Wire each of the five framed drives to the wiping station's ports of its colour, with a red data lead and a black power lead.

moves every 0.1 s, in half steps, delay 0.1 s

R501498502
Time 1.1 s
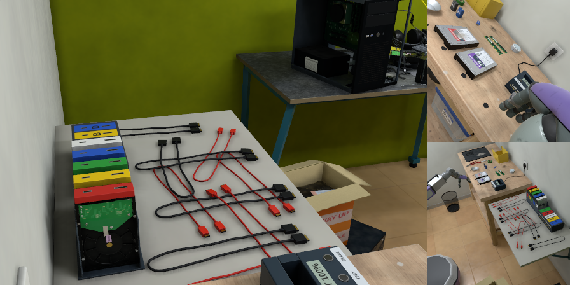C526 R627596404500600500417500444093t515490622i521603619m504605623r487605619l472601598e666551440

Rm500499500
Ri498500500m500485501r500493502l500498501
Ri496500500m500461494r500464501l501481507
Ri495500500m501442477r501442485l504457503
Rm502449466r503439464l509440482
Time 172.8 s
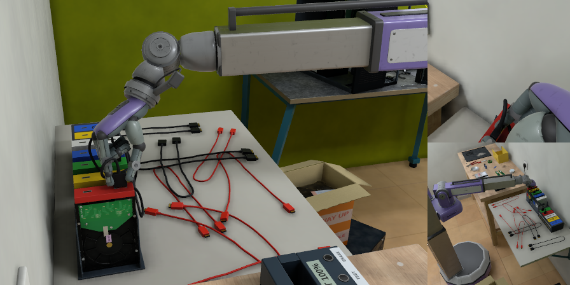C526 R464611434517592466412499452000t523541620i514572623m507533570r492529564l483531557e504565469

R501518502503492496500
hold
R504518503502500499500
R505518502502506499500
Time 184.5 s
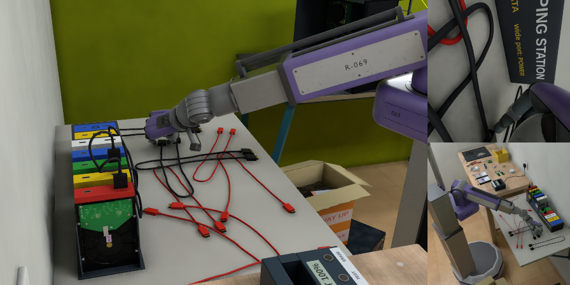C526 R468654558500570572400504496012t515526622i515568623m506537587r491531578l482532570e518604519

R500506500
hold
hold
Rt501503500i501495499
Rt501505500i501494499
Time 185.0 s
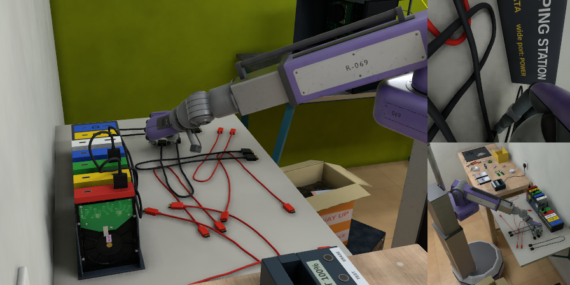C526 R468654557500570572400503496012t514526622i515569623m506537587r491531578l482532570e518605519

hold
Rt501505500i501497500
Rt501505500
Rt501505500i500497500
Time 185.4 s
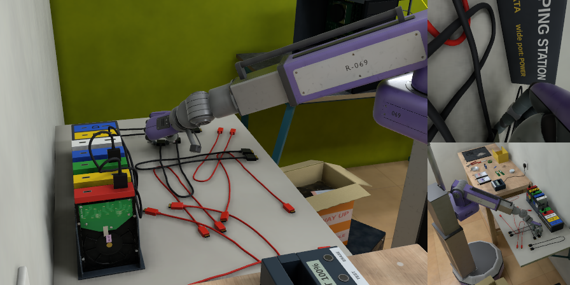C526 R468654557499570572400503496008t514529622i515568623m506537587r491531578l482532570e518605519

Rt501502499
Rt502507497i501491498m500499498r500499498l501500499
Rt503513495i502485497m500498496r500499496l502499496
Rt503514495i503483497m500498496
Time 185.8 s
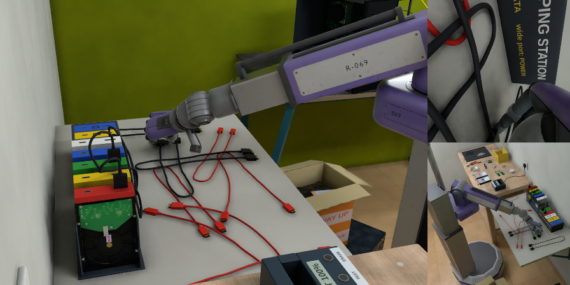C526 R468654557499570572400503496006t514532622i515568623m506537586r491531578l482532570e518605519

Rt502512496m500498496r500499496l502500496
Rm500498496r500499496l502500496
R503502501t502513496m500499496r500499496l501499496
R503494501m500499496r500499496l501499496
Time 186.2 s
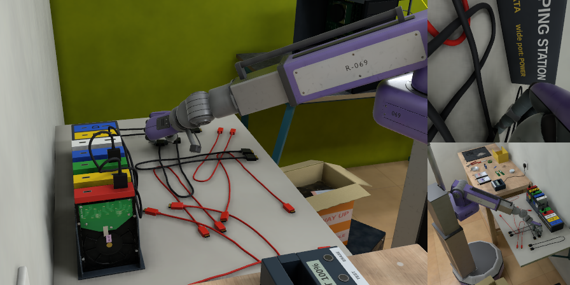C526 R468654557499570572400503496003t514533621i515567623m506534581r491530574l483531564e518605519

R503486501m501499496r500499496l500499496
R502476499t502515495m501499496r500499496
R502466499t501511496i500491498m500499496r500499496l500500498
R502456499t501507498i499495499m500499496r500500496l500501499
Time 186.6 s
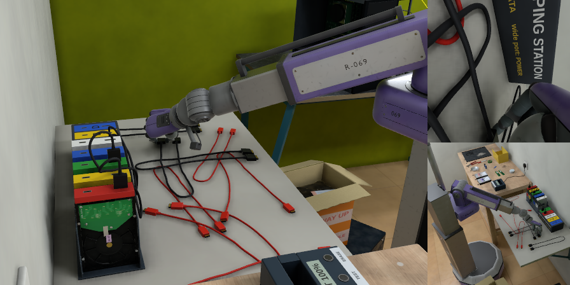C526 R468652558500570572400503496003t514531622i516565623m507533576r492529569l483530559e518603519

R500460500t501508498i500495499m500500497
R500476500l501501501
Rm500501500r500501498
hold
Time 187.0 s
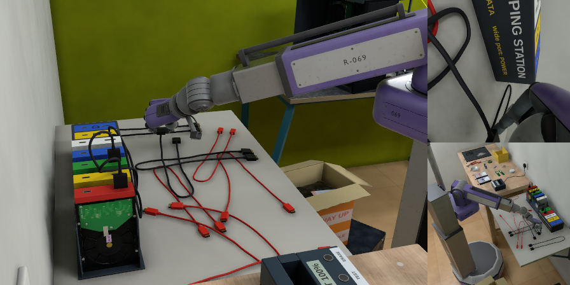C526 R468645557500570572400504496003t514532622i515567623m507533573r492529567l483531558e518597519

hold
hold
R495470494495498498500t501508497i501491498m500500501r500500499l500500502
R489442485486498498500t502513495i502485497m500499500r500500498
R476426473467496496500t502515495i502484497m500499498r500500497l500500501
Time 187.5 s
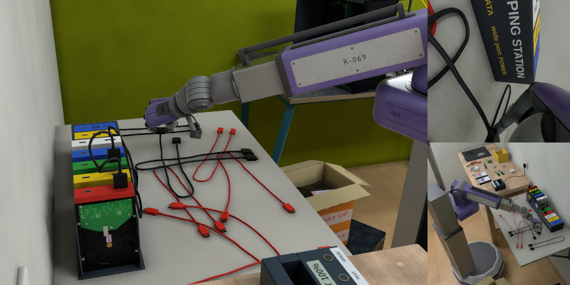C526 R468645557500570572400504496003t514532622i515567623m507533573r492529567l484531558e518596519

R465432463447494492500l501500499
R455438457434492491500t502516494i503483496m500500498r500500497
R454448453430492491500t503521492i503481495m500500498
R455456455430492491500t503524490i503478494
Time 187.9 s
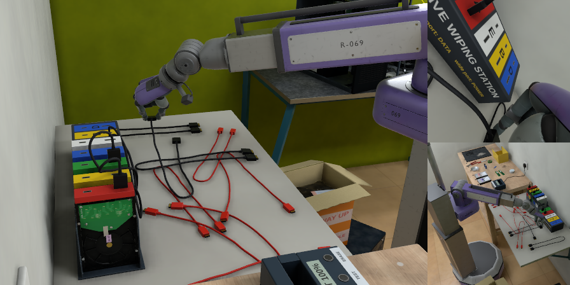C526 R462631550502588547401507491002t514532622i515565623m507532572r492529565l483531557e512578525

R454462453430492491500t504526488i504474492
R454466453430492491500t504529486i505471490
R454474453430492491500t505531485i506467488
R453482456429492489500r499500498
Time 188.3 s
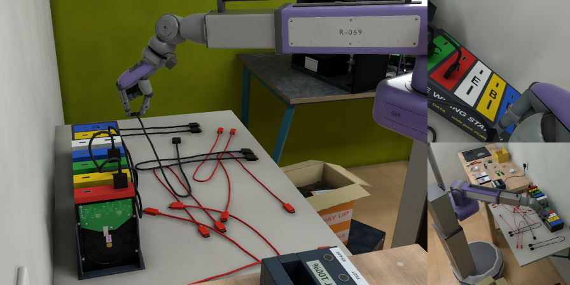C526 R454625541505600508402506484001t514533622i516566623m507532570r492529565l483531557e500569537

R455492455430492488500
R455506455434494491500
R458518458441494492500
R472532469462496494500
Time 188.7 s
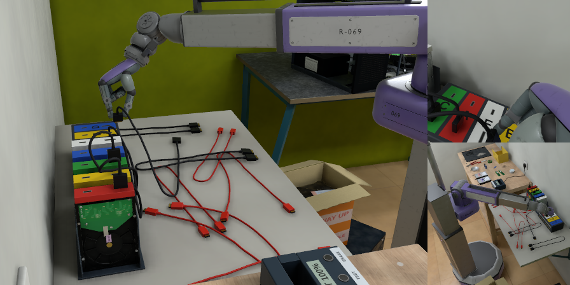C526 R444621529513590458403502475001t514533622i515565623m507532570r492529565l483531557e486574549

R485538483
R496528491495502498500t505528487i505471490
Rt503520492i503480495m500500499r500500498l500500499
Rt503514495i502486497
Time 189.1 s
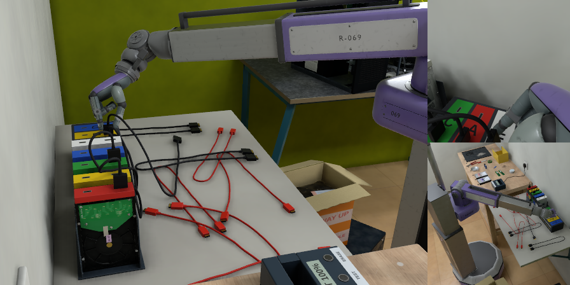C526 R440627524516581444404500473001t514533622i515565623m507532570r492529565l483531557e480584552

hold
Rl501500501
hold
R502504499496498500500
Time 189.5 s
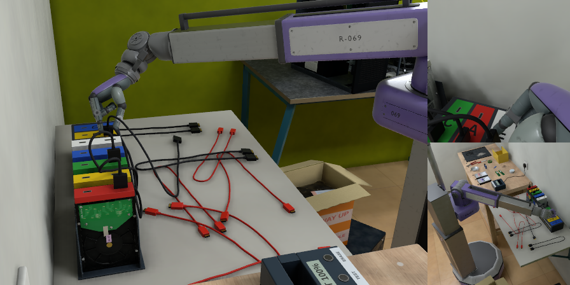C526 R440627524516581444403500474002t514532622i515566623m507532569r492529563l483531556e480584552

R500510500484496499500
R500514500480496496500
R500512500
R502508499
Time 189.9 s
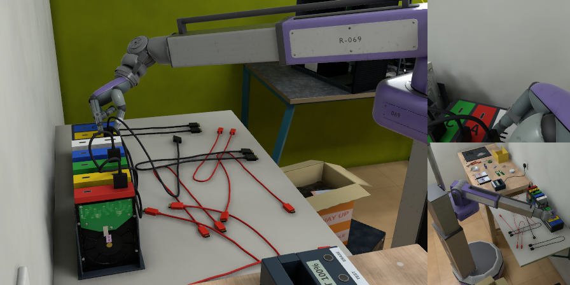C526 R439629524518576438404499472002t515532622i515566623m507532569r492529563l483531556e479588555

R503506501
R501506502t501517494i502484496
Rt502520492i503480495
R502504499t502523490i504477493
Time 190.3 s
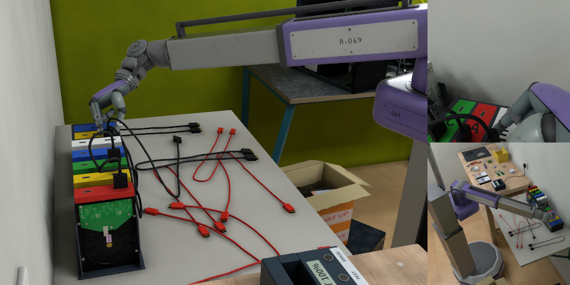C526 R439630524518575436404499472002t515532622i516566623m507532569r492529563l483531556e479590556

Rt502526489i504473492
Rt503528487i504470489
Rt503530485i505467488
Rt503529486i505469489
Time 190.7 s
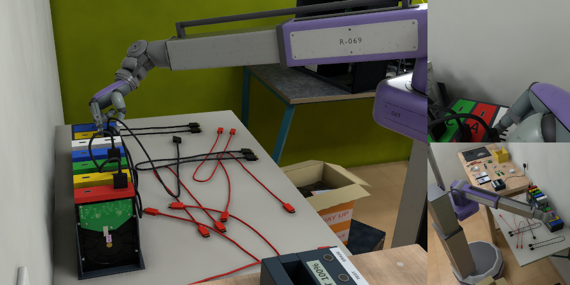C526 R440630524518575436404499472001t515533622i515565623m507532569r492529563l483531556e479590556

Rt502526488i504473491
Rt502524490i503475492
R498514501501500502500t502522491i501476493
R497526504504498503500t502521491i501477493
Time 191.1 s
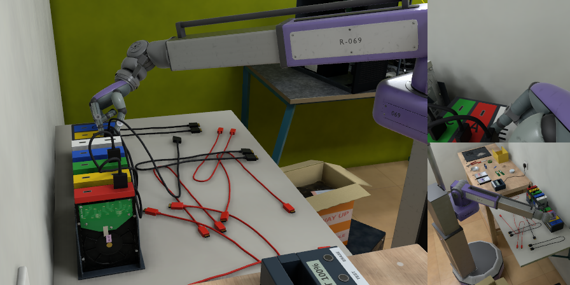C526 R440631524518575436404499472001t515533622i519565623m507532569r492529563l483531556e479590556

R498528505513498505500t501521492i503478494
R500518500523498507500t499521492i503480494
R502504495531500510500t499520492
R503500492532500512500t498520492
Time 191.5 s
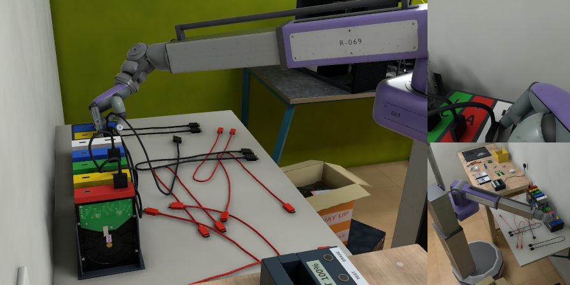C526 R439634525516580442404498471002t518532622i515565623m507532569r492529563l483531556e479591555

R504502494523500507500
R502504495512500503500t498518493
R501506497
hold
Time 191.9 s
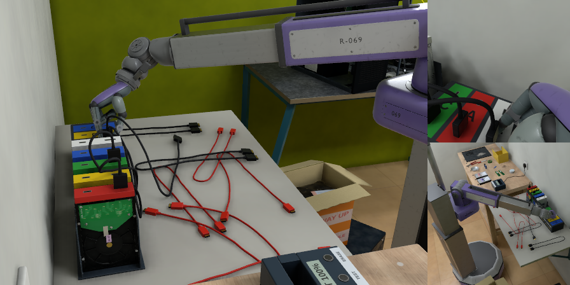C526 R439634524512588454404498471001t517533621i516566623m507532569r492529563l483531556e481587549

hold
hold
Rt498516494
hold
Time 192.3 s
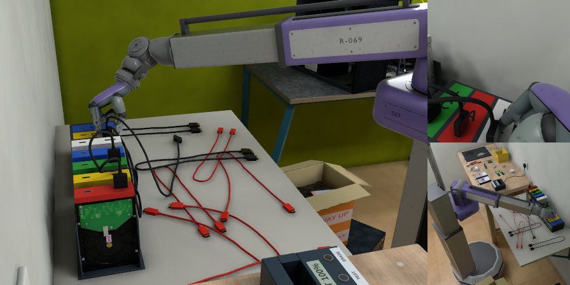C526 R439634524512589455404498471001t516534621i516567623m507532569r492529563l483531556e481586548

Rt499515495
Ri502478494
hold
Rt501521491i504471491m500500501l501500502
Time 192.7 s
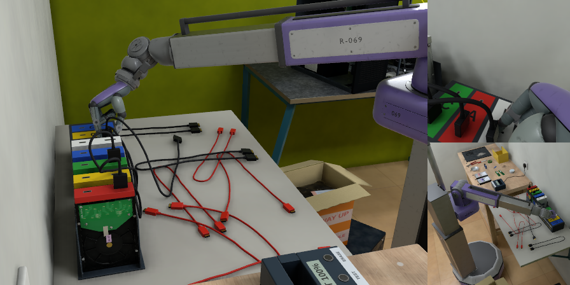C526 R439633524512589455404498471001t515534621i516567623m507532569r492529563l483531556e481586548

R502508499500502500500t503531484i508460483
R501508502t503532484i508459483
R503508501l500500501
hold
